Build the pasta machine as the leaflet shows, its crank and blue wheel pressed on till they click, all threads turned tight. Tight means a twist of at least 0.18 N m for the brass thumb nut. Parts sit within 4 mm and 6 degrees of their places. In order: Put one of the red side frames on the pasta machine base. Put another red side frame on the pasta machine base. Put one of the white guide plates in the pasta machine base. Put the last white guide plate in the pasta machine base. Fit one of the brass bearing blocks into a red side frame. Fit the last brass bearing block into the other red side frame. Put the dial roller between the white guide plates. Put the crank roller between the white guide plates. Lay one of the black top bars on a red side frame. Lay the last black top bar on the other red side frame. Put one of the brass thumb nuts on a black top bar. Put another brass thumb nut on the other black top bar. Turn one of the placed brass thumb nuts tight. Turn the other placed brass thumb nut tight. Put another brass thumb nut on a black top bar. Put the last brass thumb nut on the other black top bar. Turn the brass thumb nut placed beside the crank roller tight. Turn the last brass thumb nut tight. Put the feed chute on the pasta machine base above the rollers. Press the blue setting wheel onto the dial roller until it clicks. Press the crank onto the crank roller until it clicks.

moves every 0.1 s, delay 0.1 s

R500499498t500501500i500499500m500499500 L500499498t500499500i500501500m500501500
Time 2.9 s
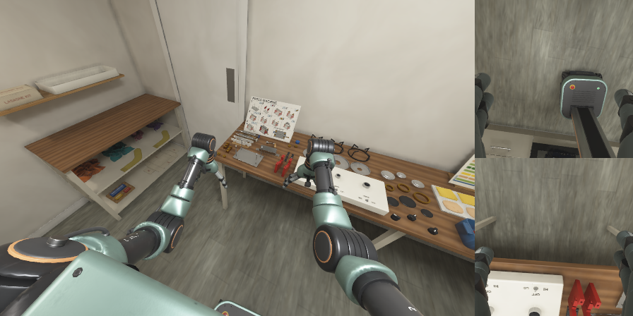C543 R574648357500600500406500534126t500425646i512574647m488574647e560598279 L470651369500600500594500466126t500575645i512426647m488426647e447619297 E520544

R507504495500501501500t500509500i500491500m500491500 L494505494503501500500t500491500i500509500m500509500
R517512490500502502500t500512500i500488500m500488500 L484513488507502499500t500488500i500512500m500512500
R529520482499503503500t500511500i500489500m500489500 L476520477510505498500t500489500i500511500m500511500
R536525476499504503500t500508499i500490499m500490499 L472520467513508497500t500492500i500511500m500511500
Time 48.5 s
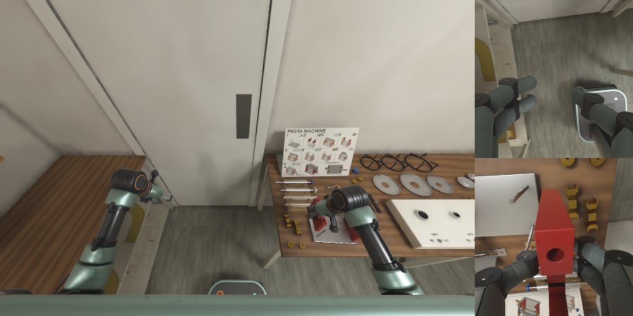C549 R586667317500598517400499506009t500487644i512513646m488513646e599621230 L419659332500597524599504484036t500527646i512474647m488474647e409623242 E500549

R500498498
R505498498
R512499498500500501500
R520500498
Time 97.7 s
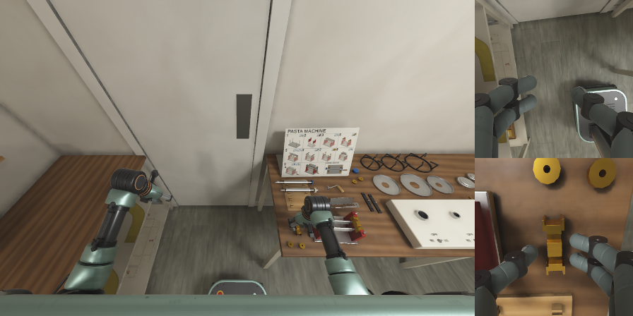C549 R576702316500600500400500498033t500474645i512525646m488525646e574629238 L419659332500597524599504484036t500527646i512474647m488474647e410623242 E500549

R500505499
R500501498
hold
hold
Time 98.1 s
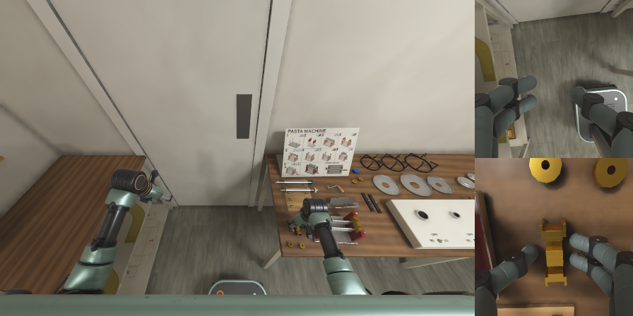C549 R576704316500600500400500498033t500474645i512525646m488525646e574629238 L419659332500597524599504484036t500527646i512474647m488474647e410623242 E500549

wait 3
R501500500
hold
hold
R501499499
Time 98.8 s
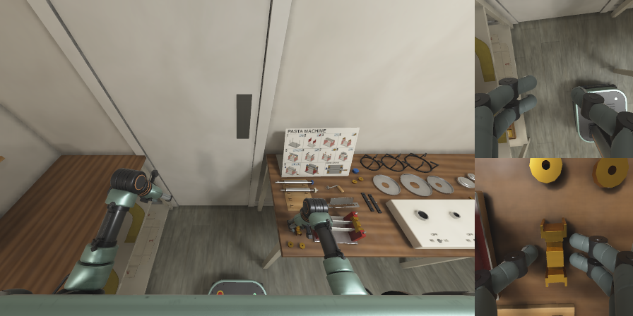C549 R576704316500600500400500498033t500474645i512525646m488525646e574629238 L419659332500597524599504484036t500527646i512474647m488474647e410623242 E500549

hold
Rt500504500i500495500m500495500
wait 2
Rt500504500i500495500m500495500
Rt500504500i500495500m500496500
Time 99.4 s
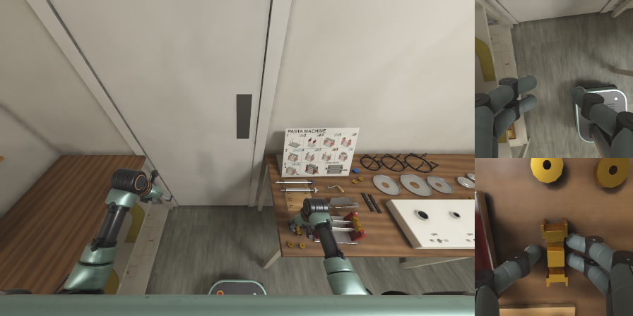C549 R576704316500600500400500498025t500478645i512520646m488520646e574629238 L419659332500597524599504484036t500527646i512474647m488474647e410623242 E500549

Rm500495500
Rt500504500i500495500m500495500
R500499499t500504500i500501500m500495500
Ri500501500m500495500
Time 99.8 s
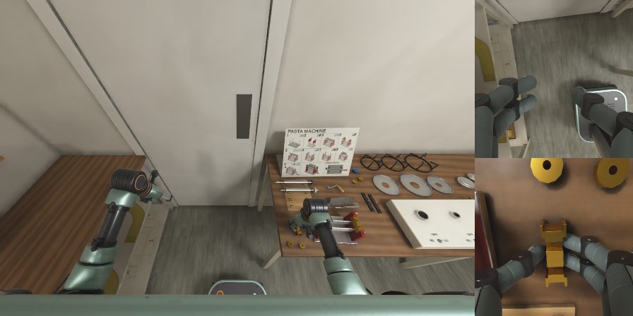C549 R576704316500600500400500498015t500483645i512515647m488515647e574629238 L419659332500597524599504484036t500527646i512474647m488474647e410623242 E500549

Rt500499500i500499500m500499500
Rt500507498i500492498m500494498
Rt500515494i500486496m500489495
Rt500520490i500484493m500485493
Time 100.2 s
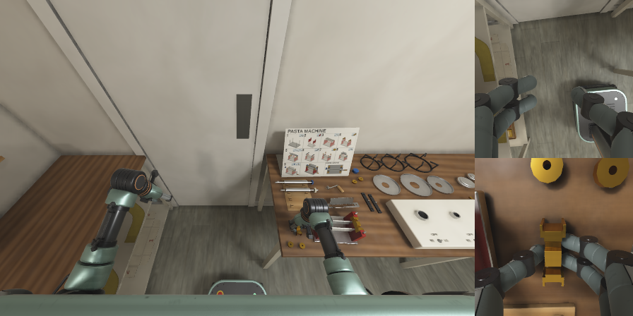C549 R576704316500600500400500498011t500485645i512513646m488513646e574629238 L419659332500597524599504484036t500527646i512474647m488474647e410623242 E500549

Rm500485493
Rt500520490i500484493m500484493
Rt500519491i500485494
hold
